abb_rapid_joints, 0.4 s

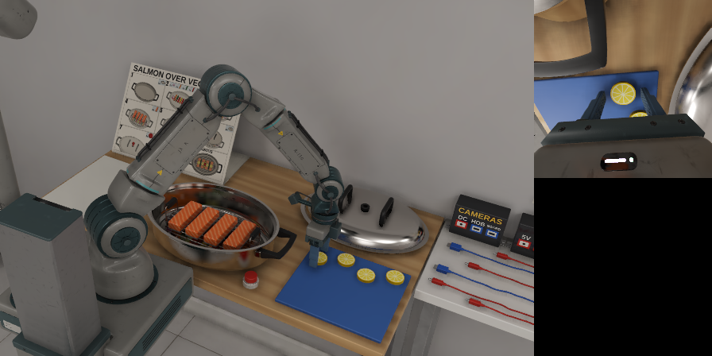R joints 34 39 -19 105 18 39 30, 396 -373 28, -1 1 -100, 100 -6 -1, 64. Torso joints 560. Base. Camera -764 -697 1067, 77 32 -56, 41 -91 4
MoveAbsJ [33.6,39.3,-18.8,105.0,18.3,39.4,30.4], vmax, fine, tool0;
g_MoveTo 63.7;
Set_torso [559.9];
Set_base [0.0,0.0,0.0];

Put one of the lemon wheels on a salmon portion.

MoveAbsJ [34.0,39.8,-18.4,104.9,18.4,38.9,29.8], vmax, fine, tool0;
g_MoveTo 39.7;
